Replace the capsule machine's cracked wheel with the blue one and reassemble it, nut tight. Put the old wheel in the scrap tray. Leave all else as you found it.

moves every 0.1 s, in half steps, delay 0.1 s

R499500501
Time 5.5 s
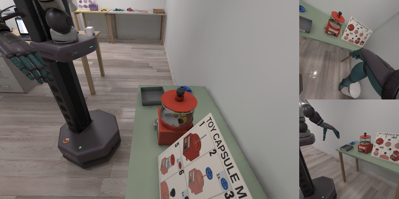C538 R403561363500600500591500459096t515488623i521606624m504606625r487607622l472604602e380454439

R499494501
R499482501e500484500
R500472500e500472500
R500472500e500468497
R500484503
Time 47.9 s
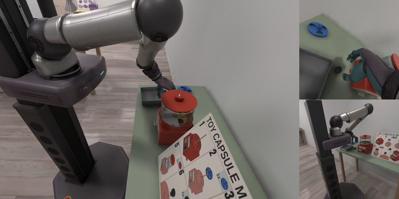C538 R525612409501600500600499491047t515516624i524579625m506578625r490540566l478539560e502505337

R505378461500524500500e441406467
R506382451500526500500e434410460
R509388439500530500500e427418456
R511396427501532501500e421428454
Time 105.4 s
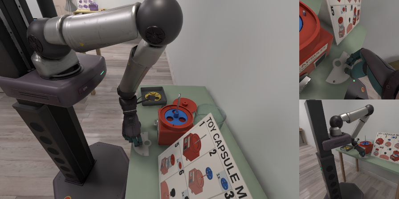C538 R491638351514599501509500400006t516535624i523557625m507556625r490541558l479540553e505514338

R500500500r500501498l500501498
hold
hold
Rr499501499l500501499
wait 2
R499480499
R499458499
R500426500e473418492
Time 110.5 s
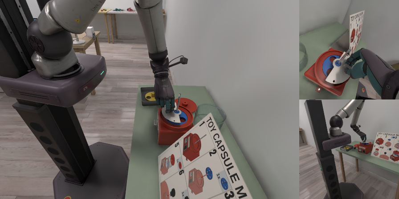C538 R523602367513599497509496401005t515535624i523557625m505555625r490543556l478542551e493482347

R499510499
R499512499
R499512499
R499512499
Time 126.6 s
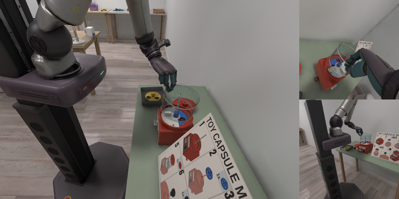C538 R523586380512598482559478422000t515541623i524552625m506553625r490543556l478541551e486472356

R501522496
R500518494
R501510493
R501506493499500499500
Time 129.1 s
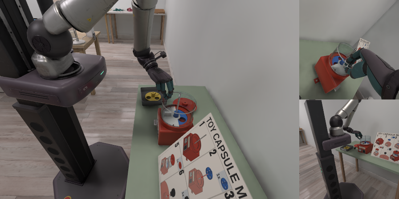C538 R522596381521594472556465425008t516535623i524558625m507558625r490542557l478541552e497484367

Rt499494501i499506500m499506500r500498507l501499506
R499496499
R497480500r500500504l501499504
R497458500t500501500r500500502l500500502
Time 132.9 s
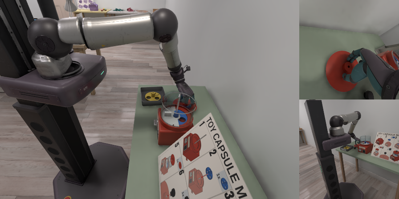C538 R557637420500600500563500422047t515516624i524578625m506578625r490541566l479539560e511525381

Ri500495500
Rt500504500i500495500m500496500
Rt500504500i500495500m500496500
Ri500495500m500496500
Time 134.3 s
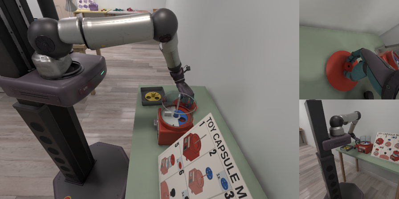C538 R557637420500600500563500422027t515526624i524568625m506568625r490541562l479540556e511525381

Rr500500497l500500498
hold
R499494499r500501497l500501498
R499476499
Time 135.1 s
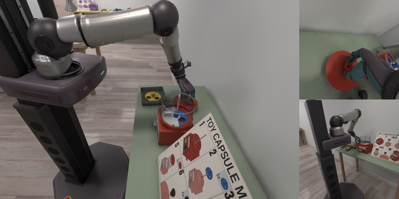C538 R557625420500600500563500422027t515526624i524568625m506568625r490542556l478541551e510516378

R492372482500498500500t502520494i498489497m500492497r499501499
R489370477i498488497m500491497e474412453
R484372470500496500500t502520494e470414447
R479376460500496500500
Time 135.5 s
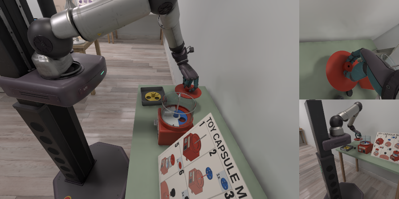C538 R556602416500600500564500423026t515526624i524567625m506567625r489543556l478542551e505499370

R474382451500496500500
R469390438500494500500
R463398427499494501500
R458410415499492501500
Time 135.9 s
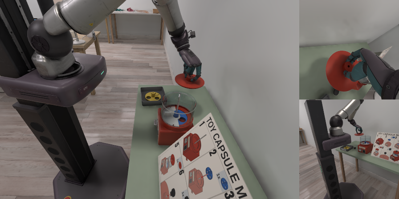C538 R551582406500600500567500425026t515526624i524567625m506567625r489543556l478542551e495483358

R455422406501492501500
R451438395500490500500
R448450390500490500500
R445466387500490500500
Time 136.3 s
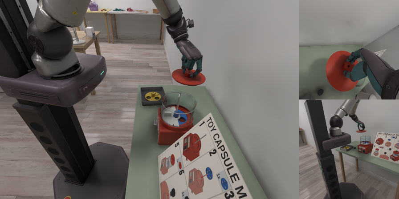C538 R542570388500600500571500429026t515526624i524567625m506567625r489543556l478542551e479469345

R445478390500490500500
R453500405499490501500e424470454
R463518424499492501500
R477534453
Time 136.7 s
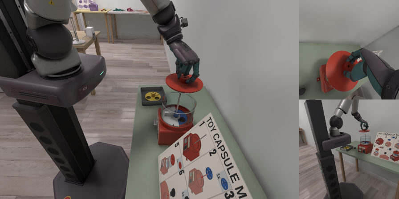C538 R534569370500600500575500434026t515526624i524567625m506567625r489543556l478542551e464462336

R487536475
R494526492
hold
hold
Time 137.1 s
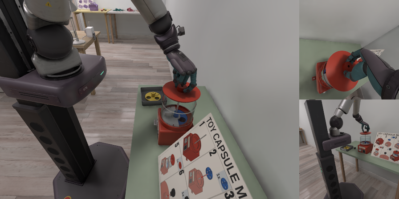C538 R533574367500600500575500434026t515526624i524567625m506567625r489543556l478542551e466463335

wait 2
R496498502501500499500
R493500502501500496500
R493504502
R496508499
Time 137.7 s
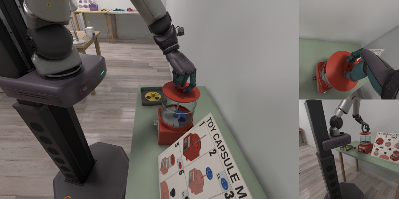C538 R532574368501600500575499434026t515526624i524567625m506567625r489543556l478542551e466463335

R499512499501500499500
R499512499
R499512499
R497510500
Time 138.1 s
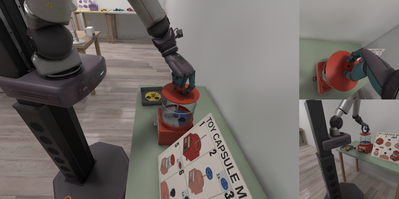C538 R532577368502600501575499434026t515526624i524567625m506567625r489543556l478542551e467464334

R497512500
R499512499
R499512499
R499512499
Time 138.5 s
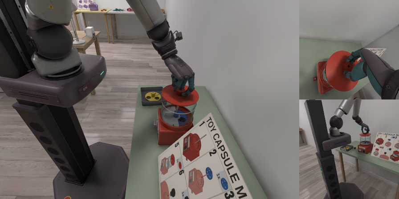C538 R532579368502600501575499434026t515526624i524567625m506567625r489543556l478542551e469466334

R497510500
R496510499
R497510497
R497512497
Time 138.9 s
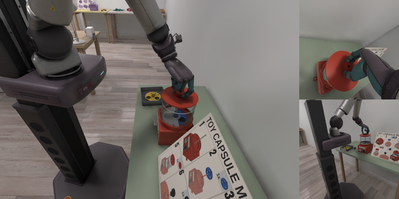C538 R532581368502600501575499434026t515526624i524567625m506567625r489543556l478542551e471467334

R499512499
R497512500
R497512500
R497512500
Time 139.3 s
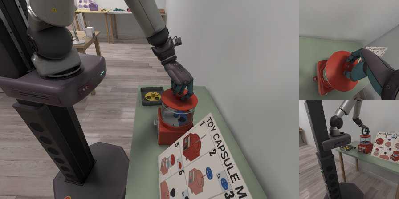C538 R532584367502600501575499434026t515526624i524567625m506567625r489543556l478542551e473469334

R499512499
R499510499
R499510499
R499498499
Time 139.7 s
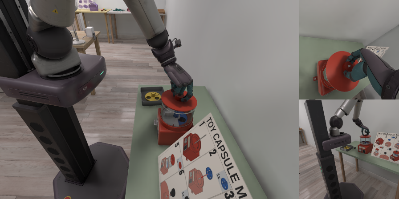C538 R532585368502600501575499434026t515526624i524567625m506567624r489543556l478542551e474470334

hold
hold
hold
hold
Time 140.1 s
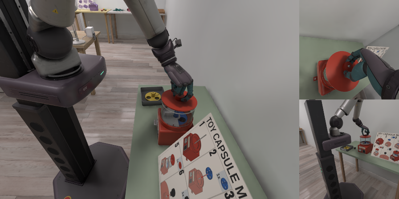C538 R532585367502600501575499434026t515526624i524567625m506567625r489543556l478542551e474469334

hold
R497494500
R499488499
hold
R499492499
hold
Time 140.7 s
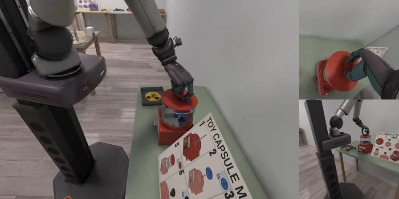C538 R532584367502600501575499434026t515526624i524567625m506567625r489543556l478542551e473468334

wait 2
R499500501
R497504500
R499508499
R499510499
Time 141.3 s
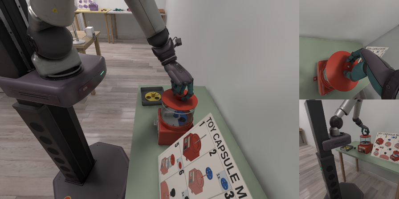C538 R532584368502600501575499434026t515526624i524567625m506567625r489543556l478542551e473469334

R499510499
R499510499
R499508499
Rt503520495m500493498
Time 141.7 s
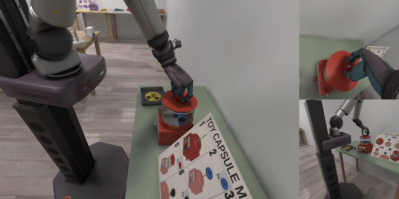C538 R532586367502600501575499434026t515526624i524567625m506567624r489543556l478542551e475470334

hold
R499498499
hold
hold
hold
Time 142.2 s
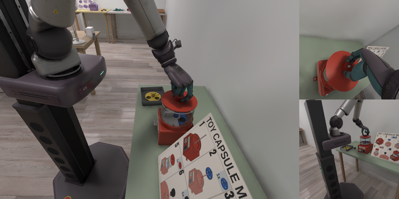C538 R532586367502600501575499434027t515525624i524567625m506567625r489543556l478542551e475470334

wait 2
R497500500t502516495i499490497m500494498
Rt501506499i499496499m500498499
Rt500499500i500501500m500501500
Rt500497500i500503500m500503500
Rt500496500i500505500m500505500
Rt500490500i500511500m500511500r500498503l500499501
R499500499t500492500i500509500r500498506l501498505
Rm500506501r500499504l500499504
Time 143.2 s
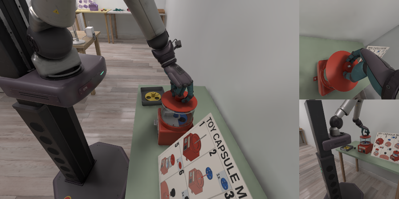C538 R532586368502600501575499434042t515518624i524575625m506575625r490541557l478541551e475470334

Rt500499500i500501500r500501505l501499503
Rr500500505l501498503
R497496500l501498503
R497480500
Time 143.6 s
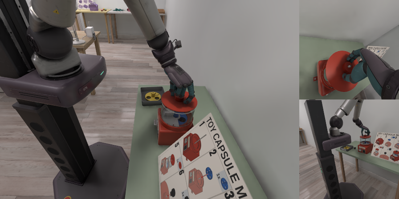C538 R532586367502600501575499434048t515515624i524578625m506579626r490541564l479539557e475470334

R497462500l500500501
R497448503500498500500r500500501l500501501
R496448507500496500500m500499500l500501502
R493458529500488500500t501506500i500497500m500496499l501501501
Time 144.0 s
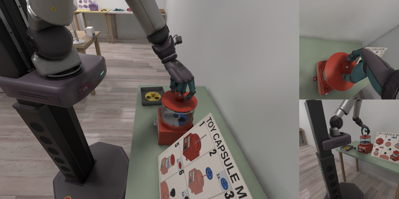C538 R532580368502600501576499435048t515515624i524578625m506579626r490541566l478538559e469465335

R489474554500480500500t500502500i500498500m500498500
R482496583499470501500t501508499i499496500m500496499r500500499
R479512602499464501500t500499500i499500500m500501500r500499500
R477532610499460501500i500501500e558528525
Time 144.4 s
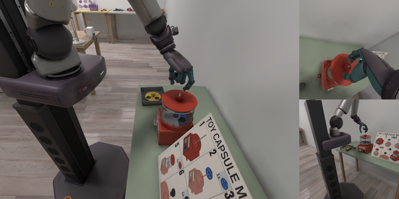C538 R530576379501600500584499445040t515520624i523575625m506575625r490541566l479539559e470464339

R478548609500458500500i500501500m500501500e571542525
R479568599500458500500e584558526
R481584585500460500500
R483598570501464501500
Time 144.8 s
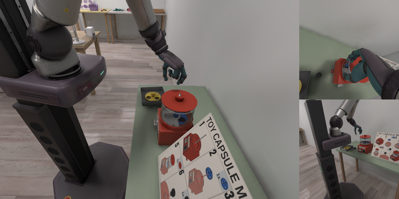C538 R527586398501600500595499469043t515518624i523576625m506576625r490540566l479539559e484473345

R486608557501468501500
R490614542500474500500e582600528
R492618530500476500500e575608524
R493614517501480499500e562604517
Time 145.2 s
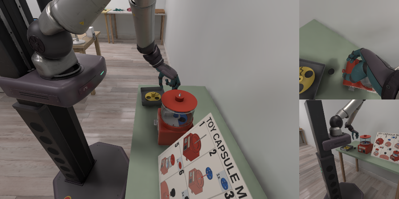C538 R525605408500600500599500488043t515518624i523576625m506576625r490540566l479539559e499490350

R495604512501484499500e549596514
R496582504501490499500
R497558503500494500500
R497530500500496500500
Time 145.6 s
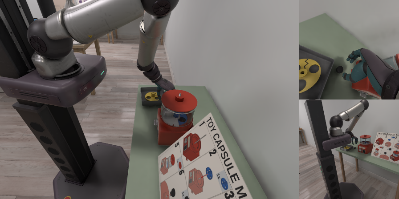C538 R525623410500600500600500497043t515518624i523576625m506576625r490540566l479539559e506505352

R499512499
hold
hold
hold
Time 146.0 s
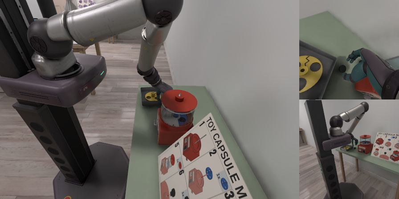C538 R525626410500600500600500498043t515518624i523576625m506576625r490540566l479539559e507506353

R499510499
R499524499
R499538499
R499542499
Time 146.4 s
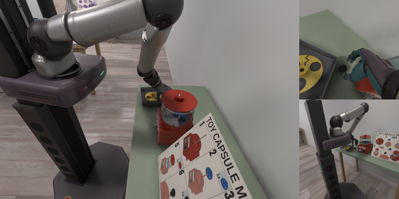C538 R525630410500600500600500498043t515518624i523576625m506576625r490540566l479539559e508510353

R499538499
R497530497
R497518497
hold
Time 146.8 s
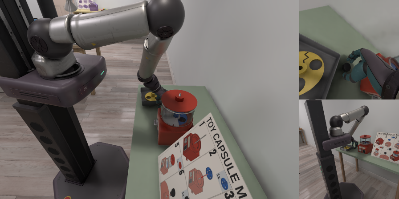C538 R525636410500600500600500498043t515518624i523576625m506576625r490540566l479539559e509515354

hold
Rt500506500i500495500m500496500
hold
Ri500495500m500496500
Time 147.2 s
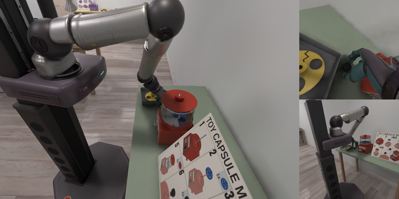C538 R525636410500600500600500498036t515522624i523573625m506573625r490540566l479539559e509515354

Rt500504500i500495500m500496500
Rt500504500i500495500m500496500
Rt500504500i500495500m500496500
Rt500504500i500495500m500496500
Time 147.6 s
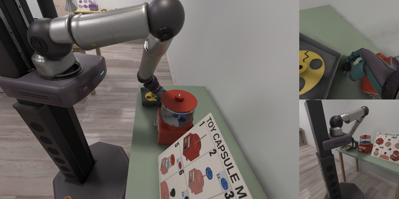C538 R525636410500600500600500498028t515525625i523568626m506569625r490540566l479539559e509515354

Rt500499500i500499500m500496501
Rm500496500
Rm500495500
Rt500506499i500496499m500499499
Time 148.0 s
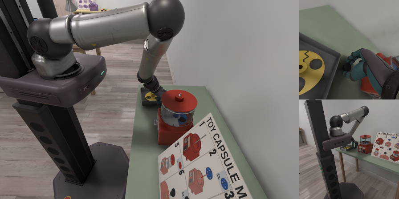C538 R525636410500600500600500498027t515524625i523567626m506565626r490540566l479539559e509515354

Rt501513498i500494499m500498499r500501498l500500498
Rt500512498r500500497
Rt501512497m500496498l501500497
Rt501512497i499493498m500495498r500500497
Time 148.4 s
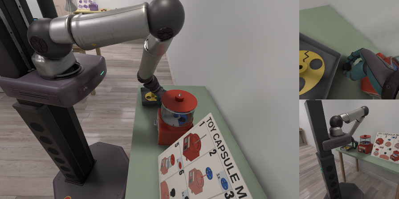C538 R525636410500600500600500498024t515527625i524566626m506566625r490540563l479539557e509515354

Rt501513497i499492498m500494498r500500497l501501497
Rt501512497
Rr500500497l500500498
R499496499r500501497l500500498e500504494
R499480499
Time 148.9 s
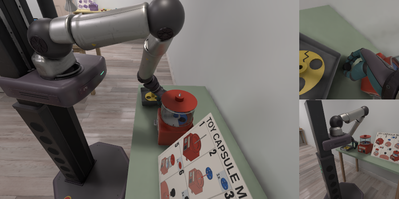C538 R525636410500600500600500498024t515527625i524566626m506565625r490540560l479540554e509515354

R499458499
R499428499r500501498l500501498
R498406496e469414483
R499390492500498500500e457398476
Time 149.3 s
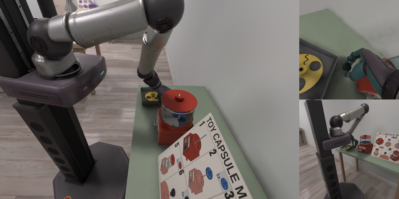C538 R525625410500600500600500498024t515526625i524566626m506565625r490541557l478541552e506506352

R500382484500496500500t502513497m500495498r500501499l500501499e444388472
R502378480500494500500i498492498e430380470
R501378474500494500500r500501499e416380468
R504382466500492500500r499501499
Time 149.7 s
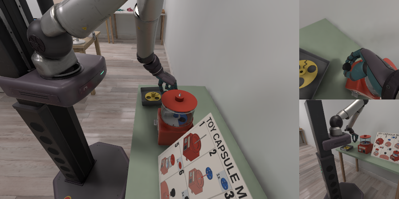C538 R525604407500600500600500501024t515526625i524566626m506565625r490542556l478542551e495485347

R506384457500490500500
R508390443500486500500
R509396433500484500500
R511410419500482500500e367418484
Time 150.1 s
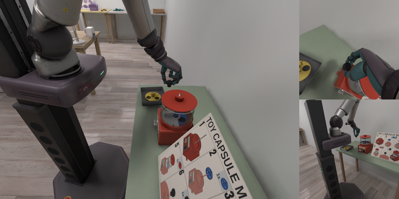C538 R527584397500600500600500509024t515526625i524566626m506565625r490543556l478542551e473465342

R514422411501478501500
R514444411501478501500
R515460417501480499500e432472498
R512472423501482499500t501515496i499491497m500494498e456500453
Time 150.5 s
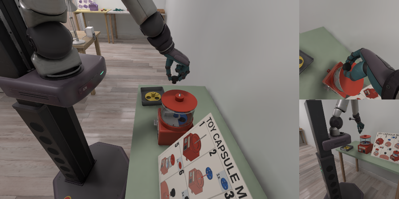C538 R529573382500600500598500521024t515526625i524566626m506565625r490543556l478542551e454455342

R512484423500482500500t501514496m500495498
R512494423500480500500t501513497i499492498
R509506439500484500500
R503516460500490500500
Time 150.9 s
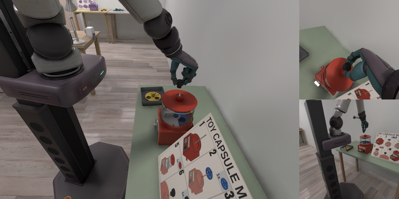C538 R532571369500600501595500532024t515526625i524566626m506565625r490543556l478542551e449462323

R500516484499494499500
hold
R496502502
hold
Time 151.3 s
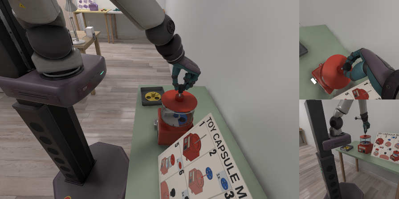C538 R532574367500600500594500534024t515526625i524566626m506565625r490543556l478542551e450463321

hold
hold
R500500500
R501500501
R501504501
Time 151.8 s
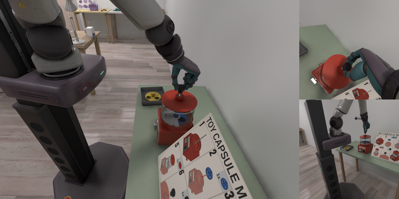C538 R532574367500600500594500534024t515526625i524566626m506565625r490543556l478542551e450464321

R500508500
R499510501
R497512500
R497512500
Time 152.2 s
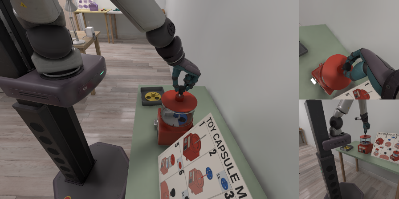C538 R533576367500600500594500534024t515526625i524566626m506565625r490543556l478542551e452463323

R497512500
R497512500
R497510500
R499506499t502513497m500496499
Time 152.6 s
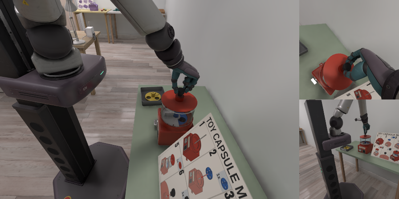C538 R533578367500600500594500534024t515526625i524565626m506565625r490543556l478542551e454462326

R497498500t502516496i498491497m500495499
hold
hold
hold
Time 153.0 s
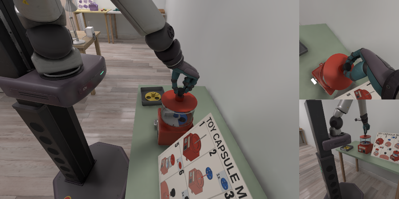C538 R533578367500600500594500534024t515526625i523565625m507565625r490543556l478542551e454462326

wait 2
R499500499499514501500e506486532
R499500499499526501500t503519495i499490497m499494498
R499500499500534500500t503520494i499489497m499493497
R499500499500536500500t503523493i498488496m499491497e505506494
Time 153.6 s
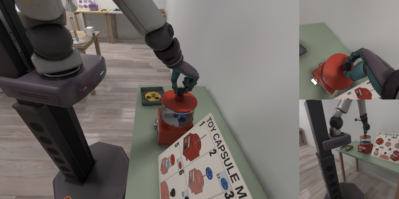C538 R533578367499600500597501525023t515526625i524565625m506565625r490543556l478542551e455460331

R500498500501536499500t503525492i498486496
R500498500500536500500t503526491i498486495m500490496
R500498500499538499500
R500500500499558499500e526506513
